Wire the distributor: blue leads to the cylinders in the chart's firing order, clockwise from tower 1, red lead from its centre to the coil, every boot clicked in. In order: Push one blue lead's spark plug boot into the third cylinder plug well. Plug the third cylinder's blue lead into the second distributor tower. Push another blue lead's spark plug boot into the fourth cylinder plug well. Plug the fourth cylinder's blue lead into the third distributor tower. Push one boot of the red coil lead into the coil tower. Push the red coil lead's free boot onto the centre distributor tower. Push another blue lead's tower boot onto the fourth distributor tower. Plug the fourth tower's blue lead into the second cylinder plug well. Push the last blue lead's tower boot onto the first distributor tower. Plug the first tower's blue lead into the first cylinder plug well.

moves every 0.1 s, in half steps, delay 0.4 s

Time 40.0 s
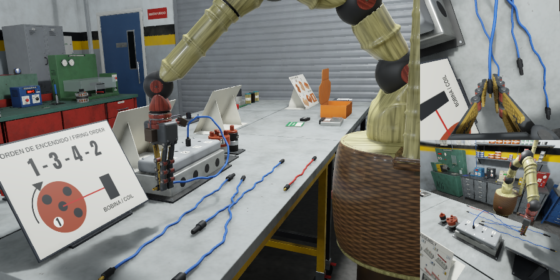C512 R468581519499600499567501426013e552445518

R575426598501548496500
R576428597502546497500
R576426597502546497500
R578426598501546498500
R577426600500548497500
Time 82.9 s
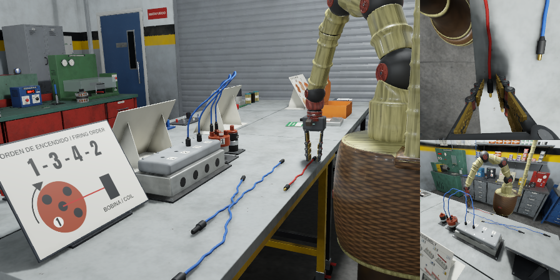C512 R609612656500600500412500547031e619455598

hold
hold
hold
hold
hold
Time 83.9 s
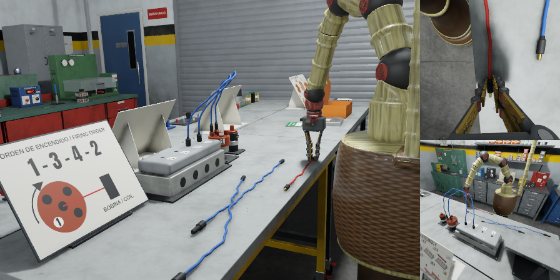C512 R609612656501600501412500547013e619455598

R461428558463528524500
R449426580455536533500
R441432586451542543500
R436432590452546551500
R432432589455548556500
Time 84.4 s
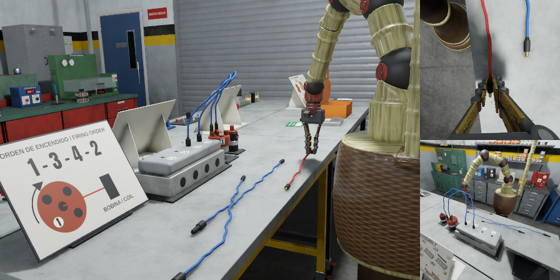C512 R604599663491599486418500557013e621455601

R425434581461546558500
R415440571467546558500
R401446557472546557500
R390452548476544555500
R384456543482544555500
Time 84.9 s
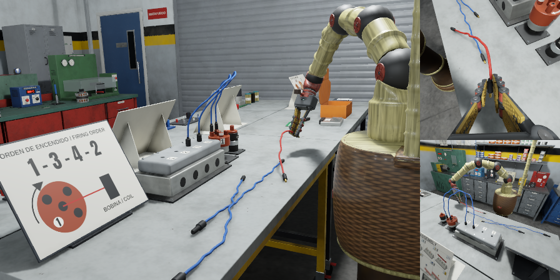C512 R590585684451579463441501581013e629479619

R381458540486544553500
R382460539490544554500
R382462539494542552500
R387476533496536543500
R392488526498530534500
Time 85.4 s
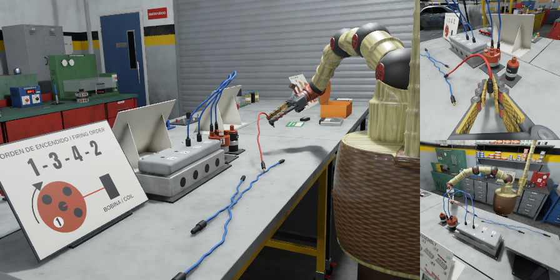C512 R561573699409536478477500597013e628493623

R407502518500520523500
R424510509499512514500
R448510502
R466508498
R486500499502502501500
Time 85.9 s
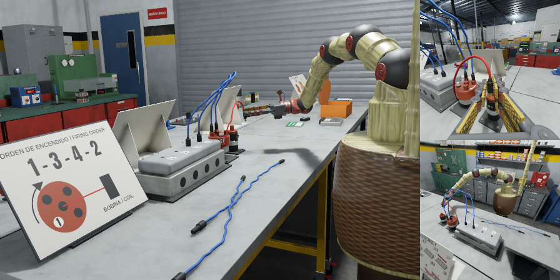C512 R535569706400505502502500600013e616501622

hold
hold
hold
hold
R498498496
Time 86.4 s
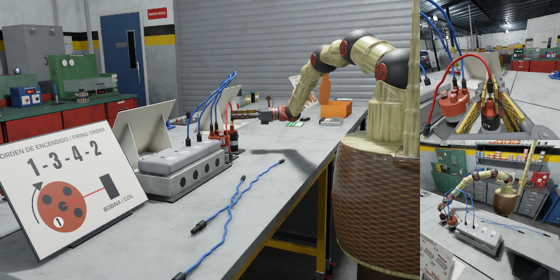C512 R525572708400501506506500600013e612505622

R498500493
R498502493
R499504494
R501506496
R501508496
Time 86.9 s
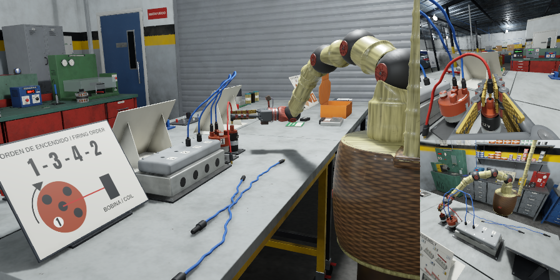C512 R525572707400501506506500600013e611506622

R501508496
R501508496
R499510494
R499514494
R499516494
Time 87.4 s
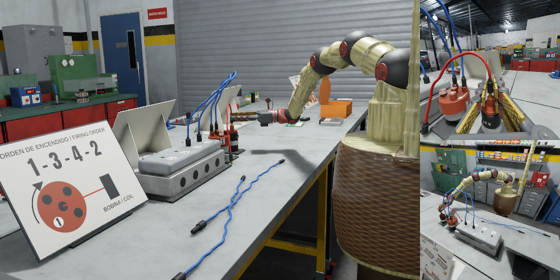C512 R525575707400501506506500600013e611508622

R499516494
R499520494
R499524494
R499526494
R499526494
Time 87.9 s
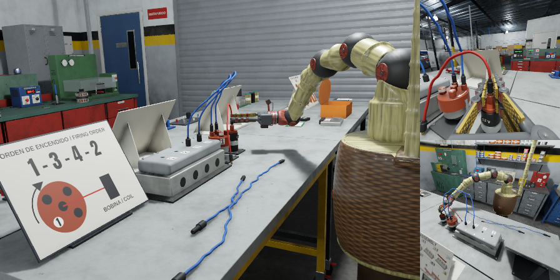C512 R525576707400500505505499600013e611511623

R499526494
R498528496
hold
R498498499498500499500
R500498497
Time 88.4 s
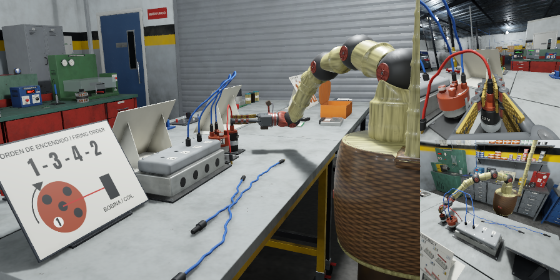C512 R525577707400499505505499600013e611514623

hold
R500498497501502498500
hold
hold
R499496494500502497500
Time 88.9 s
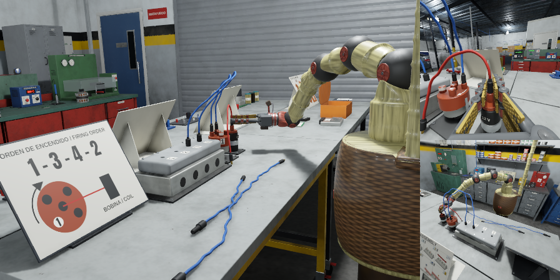C512 R525577707400499505505500600013e611513623

R499494494
R499492494498500499500
hold
hold
hold
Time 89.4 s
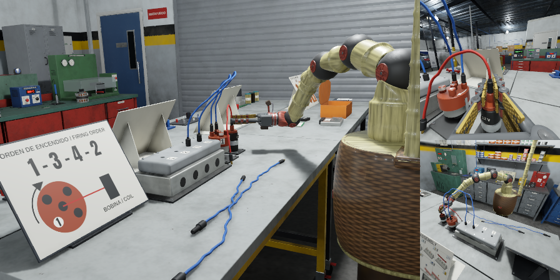C512 R525577707400501506506500600013e611510622

hold
R501490496500500500500
hold
hold
R501494496500500500512
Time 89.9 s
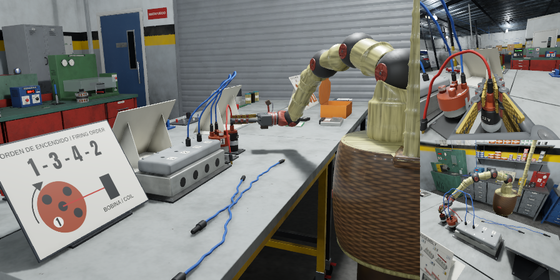C512 R525577707400501506506500600013e611510622

R501496496
R501498496
hold
R507496495
R515496494
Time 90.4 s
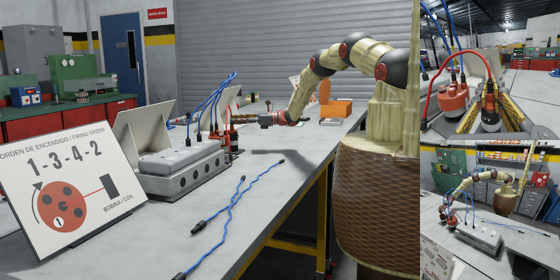C512 R525577707400502506506500600013e611509622

R536494493
R554494490
R568496475498502499500
R567504454495506496500
R548518423492510491500
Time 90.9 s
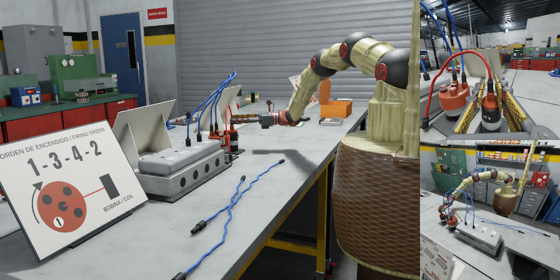C512 R529577707400501506506500600025e613508623

R527532402489512488500
R507544383487514487500
R496552374486516486500
R491554370484518488500
R491554370484518488500
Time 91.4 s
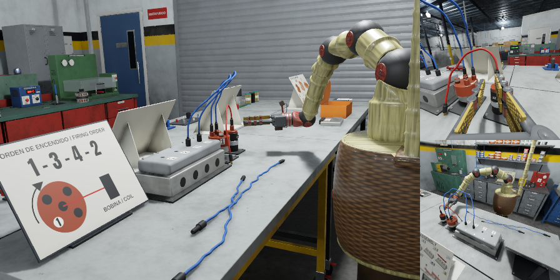C512 R542582691401508514514505599025e619494619

R488554378484518488500
R482550391484516488500
R471542415486512492500
R464534443491508495500
R466522473495506496500
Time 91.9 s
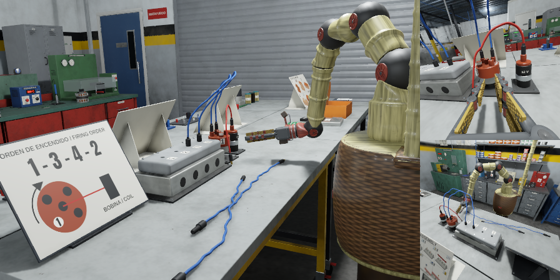C512 R540594663406520527530514594025e613482610

R473512492
R484502500
hold
hold
R501496496
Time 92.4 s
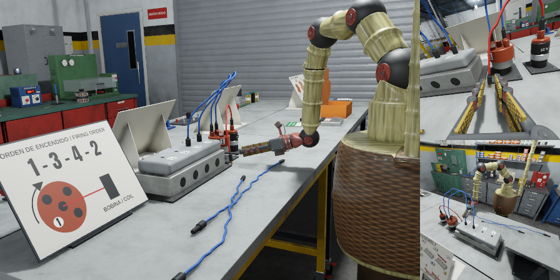C512 R532603651409526533538519590025e603482606

hold
R494498498500500500506
R485502503
R469506506503498500500
R454510512
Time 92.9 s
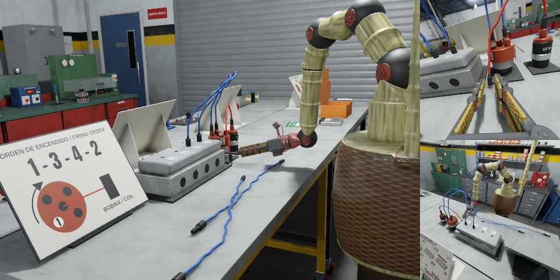C512 R531603651409526533538519590025e603482606

R450510514504498501500
R457508512503500500500
R474504507
R485498503
R496498499
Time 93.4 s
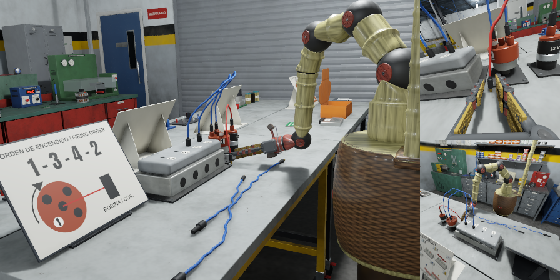C512 R522606654409526532537518591031e597486606

R498496499
hold
hold
R500496497500500500469
hold
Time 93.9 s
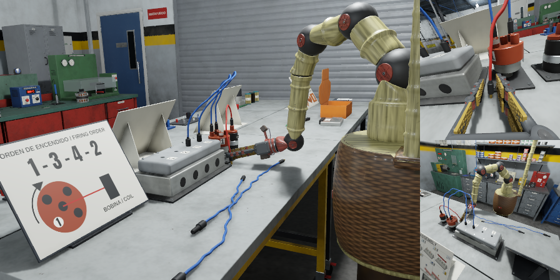C512 R519607655409526532537518591031e595488605

hold
R501496498
hold
hold
hold
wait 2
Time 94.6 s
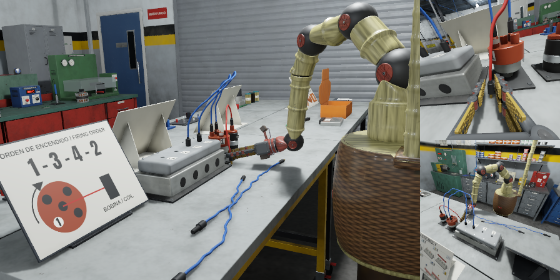C512 R519607655409526532537518591014e594488605

hold
hold
hold
R504488495
R505474497
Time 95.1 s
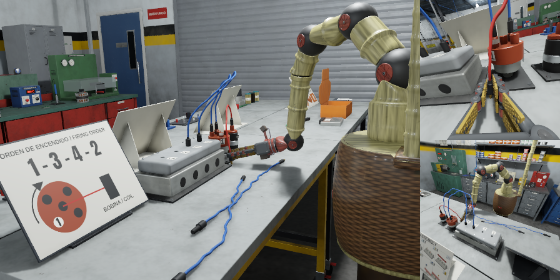C512 R519607655409526532537518591013e594488605

R507452501503500502500
R508432506506500502500
R507408521511500506500
R502390532517502508500
R497380546521502512500
R490380554524502512500
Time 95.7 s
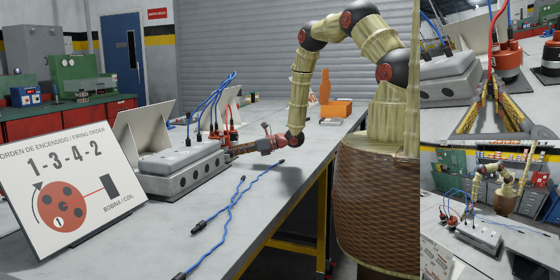C512 R520599656409525533537516591013e596482604

R478400557523502510500
R466428552518504509500
R455468541512504507500
R451494530
R459508519
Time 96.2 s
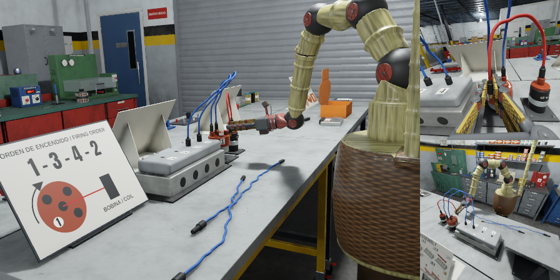C512 R518572668408512537538504592013e599469600

R473508512
R489502501
R497498498
hold
hold
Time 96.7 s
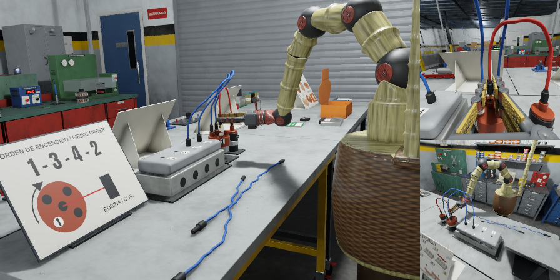C512 R508570676408507539539500592013e594474601

hold
hold
hold
R501498496501500498500
R502502494500500497500
R502506494
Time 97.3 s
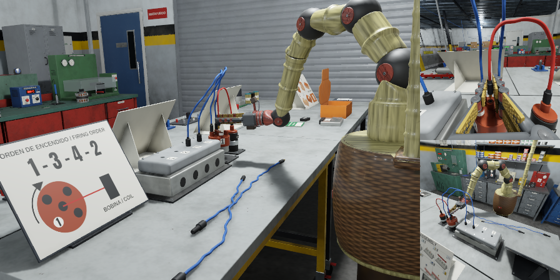C512 R507570676408507539540500592013e593474601

R502508497
R501508498
R501508498
R501506496
R501508496
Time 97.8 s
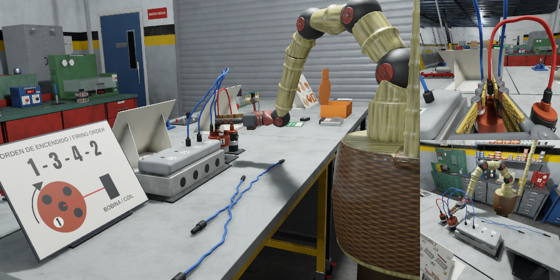C512 R507572675408508539540500592013e593475602

R502510497
R502512497
R502514497
R502514497500500497500
R502518497
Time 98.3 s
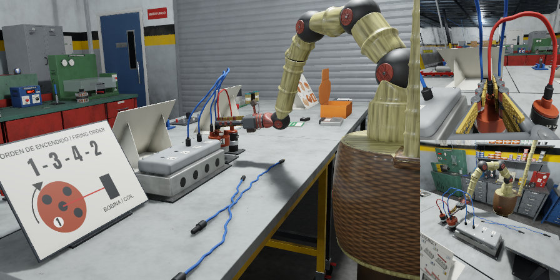C512 R507574676408507539539500592013e593477602

R502522497
R502524497
R502524497
R502522497
hold
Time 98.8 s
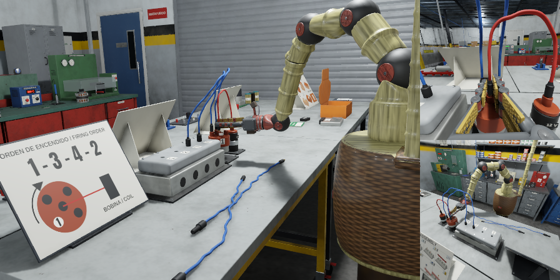C512 R507576676408507539539499592013e592479603

hold
R504508495
R504496495
R504492495
hold
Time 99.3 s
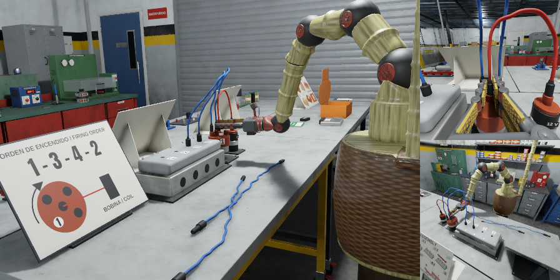C512 R507577676408506539539499592013e592481604

hold
R504492495
R504490495
hold
hold
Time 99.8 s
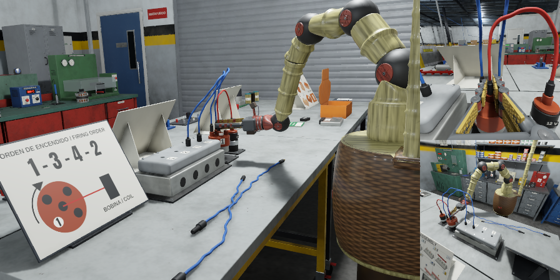C512 R507577676408508539539499592013e593478603

R504494495500500500512
R504496495
hold
hold
R507496495
R513496493
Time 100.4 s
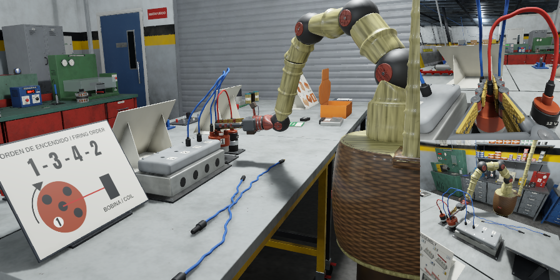C512 R507577676408508539539499592013e593478603

R530492485
R546486475498498499500
R558484459498490493500
R562486447496482486500
R552494432493468474500
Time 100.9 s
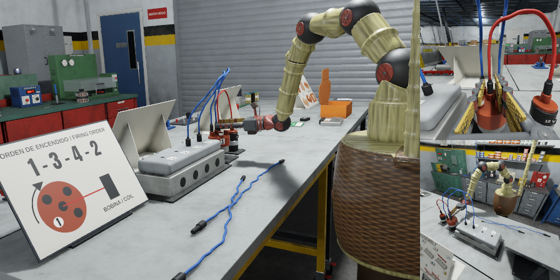C512 R510576674409509539540500592025e594477603

R536502419490454461500
R520510411493442451500
R509516405496434443500
R503520403502432440500
R503520403507430439500
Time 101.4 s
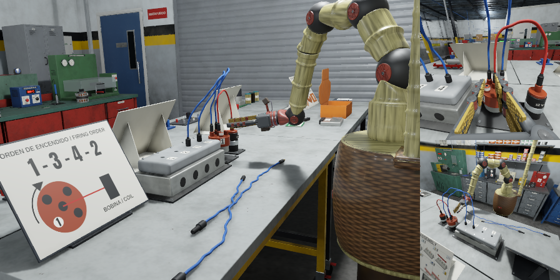C512 R523575660405525520521499598025e605464600

R503520400516430441500
R502518402522430443500
R501518399530432447500
R501518399534432451500
R501520396541432456500
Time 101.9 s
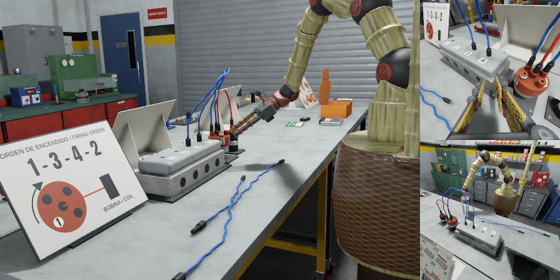C512 R525580637430567475465499594025e599451594

R501520396545432459500
R501526399546436465500
R501532409545442472500
R502542427538454482500
R501544447527466488500
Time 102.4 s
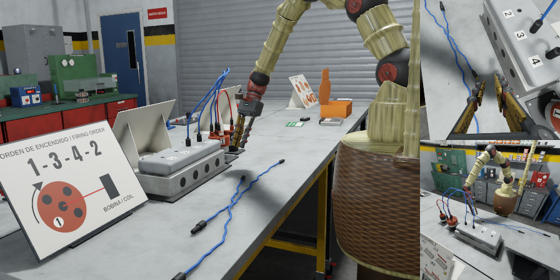C512 R525586613480595475419499559025e583441577

R501540470515480494500
R503530487507490498500
R502516497
hold
hold
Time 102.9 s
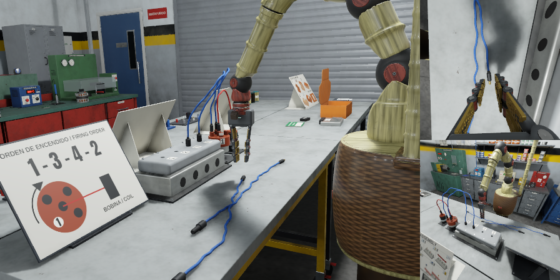C512 R525595597500600498404500528025e572440562

hold
hold
hold
R503498502
hold
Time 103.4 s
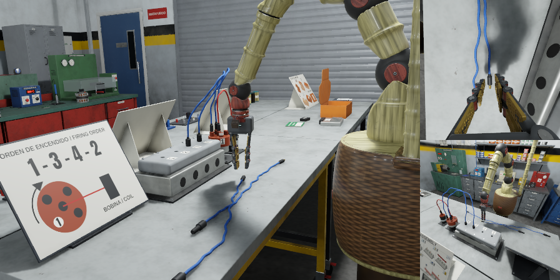C512 R525599596500600500403500526025e571441562

hold
R503496500
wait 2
R504508501500500500506
R503522502
R503542502
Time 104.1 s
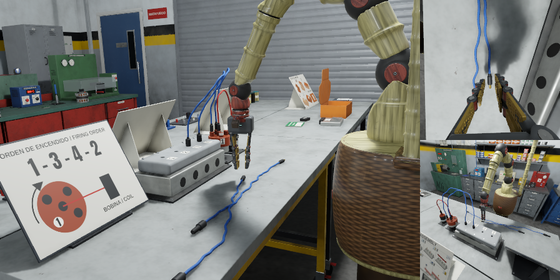C512 R525599596500600500403500526025e571441562

R503550502
R504548501
R503534500
R503520500
R503510500
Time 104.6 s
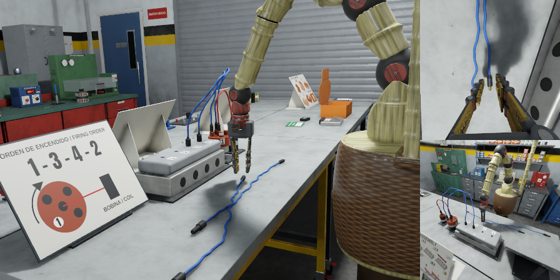C512 R526606597501600500403501526031e568446565

hold
R501500498
hold
hold
R503500500500500500490
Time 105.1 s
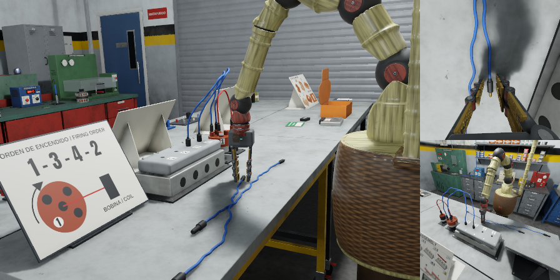C512 R526612597500600500403500526031e566450567

R503500500500500500490
R503500500500500500490
hold
R503500500500500500470
hold
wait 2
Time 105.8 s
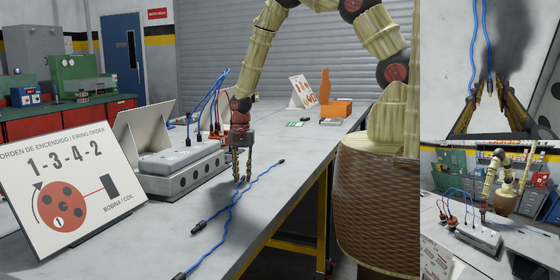C512 R526612597500600500403500526020e566450567

hold
hold
hold
hold
R501488498
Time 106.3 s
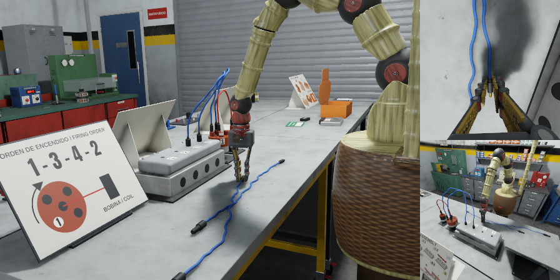C512 R526612597500600500403500526013e566450567

R502478501497500500500
R500460513493504502500
R505448529486510504500
R504436559473522509500
R505432586459530516500
R504432613447538524500
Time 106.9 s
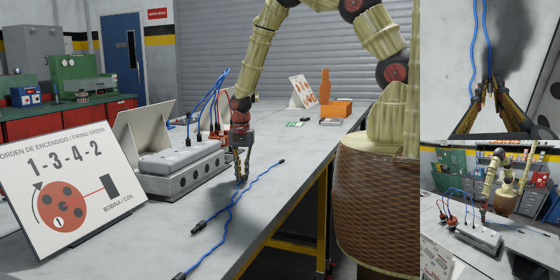C512 R526610597500600499403500526013e568448567

R505436629441544532500
R505438635440548539500
R506438633444548545500
R509438630450550550500
R509438627453550552500
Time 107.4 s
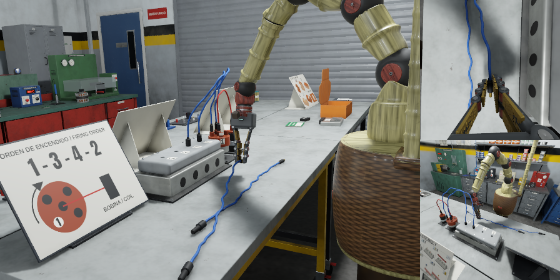C512 R526595616485595471412500547013e581451586

R508440624457550558500
R505440625460548560500
R505444622466548562500
R500446615471548562500
R488460595479544555500
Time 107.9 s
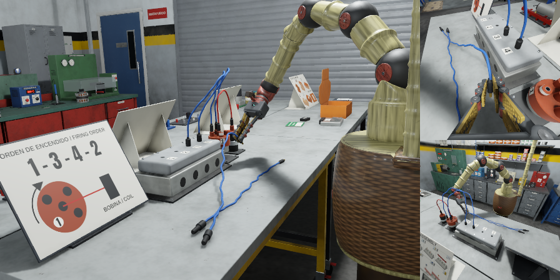C512 R528579652433556451441500581013e601471610

R472474570487534546500
R457494538492522529500
R449508513495514516500
R457512496497508508500
R471508492
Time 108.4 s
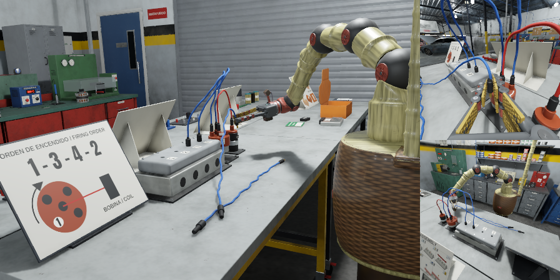C512 R526569678404508473473499596013e610492620

R488504493
hold
R500498497
hold
hold
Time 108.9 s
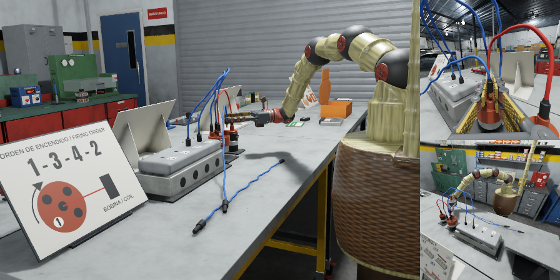C512 R517571680402500479479500598013e605498620

hold
hold
R501494493
hold
hold
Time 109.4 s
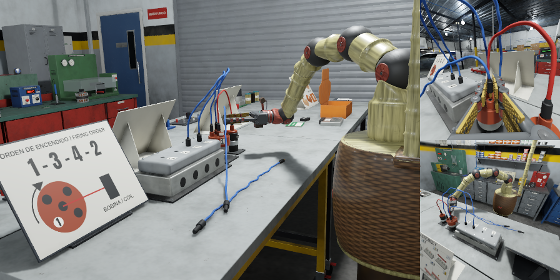C512 R516572680402500479479500598013e605499620

hold
R501496496
hold
hold
hold
